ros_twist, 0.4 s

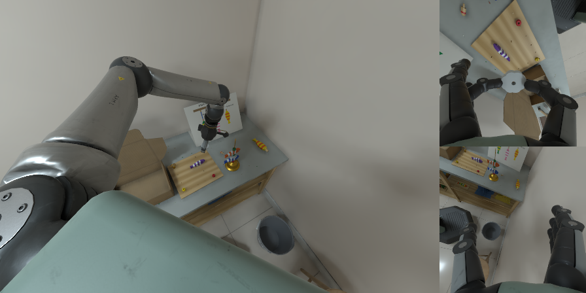R 414 -467 548, 50 58 -65, 87 -35 35, 126, tips 0 -75 145, 23 74 147, 0 74 147, -23 74 147. L 541 289 275, -13 21 -97, -97 -22 8, 34, tips 0 28 129, 23 -78 145, 0 -24 130, -23 -82 144. Base. Head 23 52. Camera 124 27 887, 57 24 -78, 39 -92 0

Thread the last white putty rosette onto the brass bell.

right_twist: {linear: {x: 0.000, y: 0.000, z: 0.000}, angular: {x: 0.00, y: 0.00, z: 0.00}}
right_gripper: {position: 0.126}
right_thumb: {thumb_x: 0.000, thumb_y: 0.000, thumb_z: 0.000}
right_index: {index_x: 0.000, index_y: 0.000, index_z: 0.000}
right_middle: {middle_x: 0.000, middle_y: 0.000, middle_z: 0.000}
right_ring: {ring_x: 0.000, ring_y: 0.000, ring_z: 0.000}
left_twist: {linear: {x: 0.124, y: -0.180, z: 0.069}, angular: {x: -0.46, y: -0.22, z: -0.18}}
left_gripper: {position: 0.019}
left_thumb: {thumb_x: 0.000, thumb_y: 0.000, thumb_z: 0.000}
left_index: {index_x: 0.000, index_y: 0.000, index_z: 0.000}
left_middle: {middle_x: 0.000, middle_y: 0.000, middle_z: 0.000}
left_ring: {ring_x: 0.000, ring_y: 0.000, ring_z: 0.000}
cmd_vel: {linear: {x: 0.000, y: 0.000}, angular: {z: 0.000}}
head: {pan: 0.00, tilt: 0.00}
